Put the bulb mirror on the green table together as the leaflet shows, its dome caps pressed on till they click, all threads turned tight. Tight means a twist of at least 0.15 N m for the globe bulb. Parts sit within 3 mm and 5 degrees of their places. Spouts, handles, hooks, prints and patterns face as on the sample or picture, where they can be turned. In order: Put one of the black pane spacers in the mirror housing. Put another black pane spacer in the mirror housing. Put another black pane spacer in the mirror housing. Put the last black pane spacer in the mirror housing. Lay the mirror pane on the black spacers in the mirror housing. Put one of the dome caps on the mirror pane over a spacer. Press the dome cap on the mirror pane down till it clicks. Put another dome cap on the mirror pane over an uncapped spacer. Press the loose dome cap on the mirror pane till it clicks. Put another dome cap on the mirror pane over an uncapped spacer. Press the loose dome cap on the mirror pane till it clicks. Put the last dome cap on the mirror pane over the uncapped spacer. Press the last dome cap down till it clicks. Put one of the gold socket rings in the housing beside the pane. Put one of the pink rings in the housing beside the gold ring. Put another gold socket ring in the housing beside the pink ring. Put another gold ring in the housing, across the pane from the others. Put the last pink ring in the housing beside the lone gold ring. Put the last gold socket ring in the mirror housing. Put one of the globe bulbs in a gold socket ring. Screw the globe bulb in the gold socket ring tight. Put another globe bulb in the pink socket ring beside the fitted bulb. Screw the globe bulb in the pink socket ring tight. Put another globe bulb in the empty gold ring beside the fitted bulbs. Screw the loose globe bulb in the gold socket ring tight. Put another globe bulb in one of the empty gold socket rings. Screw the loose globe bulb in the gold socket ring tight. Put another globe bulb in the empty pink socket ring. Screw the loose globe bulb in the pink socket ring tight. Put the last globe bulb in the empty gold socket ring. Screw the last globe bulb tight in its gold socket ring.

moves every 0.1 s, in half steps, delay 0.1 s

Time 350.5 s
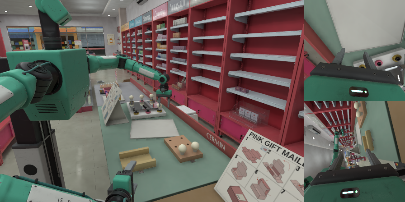C518 R480614384519516597501599483074e405543305 L521625580500600499404500526060e442540614

L514502393500472500500e558502461
L514500391500470500500e559500457
L512500391498470499500
L512500393498470499500
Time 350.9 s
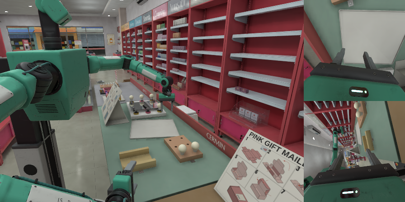C518 R480614384519516597501599483074e405543305 L525625556500600499400500505060e454540606

L512500393500470500500
L514500393500472500500e561508437
L514500391498472499500e560504433
L514502393498470499500e557508430
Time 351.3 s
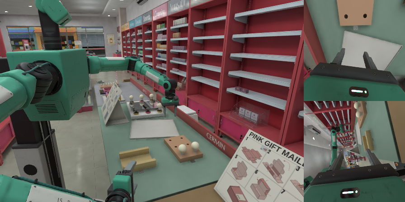C518 R480614384519516597501599483074e405542305 L529626532500600499401500483060e467541593

L513502395500470500500e554508426
L513500395500470500500
L514498393498470499500
L514500393498472499500
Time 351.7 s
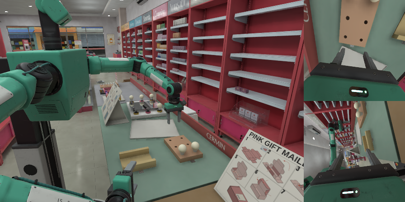C518 R480614384519516597501599483074e405543305 L532626509500600500408500461060e478544576

L513500395500472500500e540510410
L514502393500470500500e538510403
L513506395498468499500e532514403
L511514409498472499500e522520413
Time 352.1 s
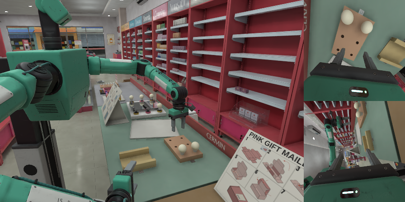C518 R480615384519516597501599483074e405543305 L536628482500600500421500439060e486546556

L509522430500480500500e515520423
L504530453500488500500
L502536473
L499528489
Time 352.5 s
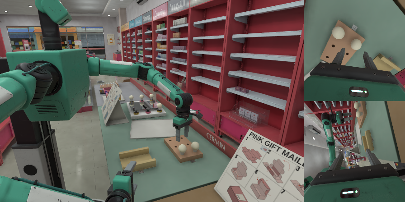C518 R480615384519516597501599483074e405543305 L538633471500600500428500431060e488551544

L498512499500500500500
hold
hold
L498498501
